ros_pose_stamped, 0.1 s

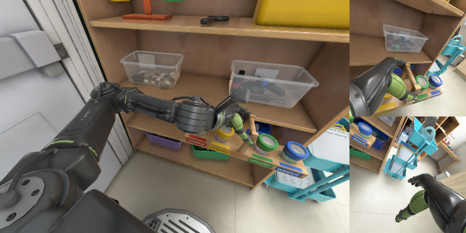R 194 -467 735, 0 0 -100, 99 -14 0, 96, tips 15 -12 123, 21 106 124, 4 106 125, -13 107 122, -28 104 102. L 432 -45 716, 16 -78 -61, -99 -15 -7, 86, tips 14 2 125, 22 -103 125, 5 -97 126, -10 -43 56, -22 -41 51. Base. Head 28 43. Camera 94 37 1010, 65 34 -68, 46 -89 0
right_pose: {position: {x: 0.1943, y: -0.4669, z: 0.7347}, orientation: {x: -0.756, y: -0.655, z: -0.002, w: 0.000}}
right_gripper: {position: 0.0960}
right_thumb: {thumb_x: 0.0150, thumb_y: -0.0121, thumb_z: 0.1230}
right_index: {index_x: 0.0211, index_y: 0.1057, index_z: 0.1242}
right_middle: {middle_x: 0.0040, middle_y: 0.1064, middle_z: 0.1253}
right_ring: {ring_x: -0.0125, ring_y: 0.1067, ring_z: 0.1216}
right_little: {little_x: -0.0281, little_y: 0.1044, little_z: 0.1022}
left_pose: {position: {x: 0.4317, y: -0.0450, z: 0.7156}, orientation: {x: 0.670, y: -0.598, z: 0.352, w: 0.265}}
left_gripper: {position: 0.0865}
left_thumb: {thumb_x: 0.0144, thumb_y: 0.0018, thumb_z: 0.1246}
left_index: {index_x: 0.0222, index_y: -0.1027, index_z: 0.1248}
left_middle: {middle_x: 0.0053, middle_y: -0.0968, middle_z: 0.1259}
left_ring: {ring_x: -0.0099, ring_y: -0.0429, ring_z: 0.0561}
left_little: {little_x: -0.0217, little_y: -0.0415, little_z: 0.0507}
base: {forward: 0.0000, left: 0.0000, turn_left: 0.000}
head: {pan: 0.481, tilt: 0.746}

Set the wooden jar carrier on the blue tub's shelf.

right_pose: {position: {x: 0.1941, y: -0.4669, z: 0.7347}, orientation: {x: -0.756, y: -0.655, z: -0.002, w: 0.000}}
right_thumb: {thumb_x: 0.0149, thumb_y: -0.0120, thumb_z: 0.1231}
right_index: {index_x: 0.0211, index_y: 0.1056, index_z: 0.1243}
right_ring: {ring_x: -0.0126, ring_y: 0.1067, ring_z: 0.1216}
left_pose: {position: {x: 0.4321, y: -0.0431, z: 0.7143}, orientation: {x: 0.670, y: -0.598, z: 0.353, w: 0.264}}
left_gripper: {position: 0.0718}
left_thumb: {thumb_x: 0.0207, thumb_y: -0.0450, thumb_z: 0.1196}
left_index: {index_x: 0.0231, index_y: -0.0880, index_z: 0.1280}
left_middle: {middle_x: 0.0051, middle_y: -0.0754, middle_z: 0.1240}
left_ring: {ring_x: -0.0100, ring_y: -0.0432, ring_z: 0.0560}
left_little: {little_x: -0.0213, little_y: -0.0415, little_z: 0.0506}
base: {forward: 0.0001, left: 0.0000, turn_left: 0.000}
head: {pan: 0.479, tilt: 0.746}
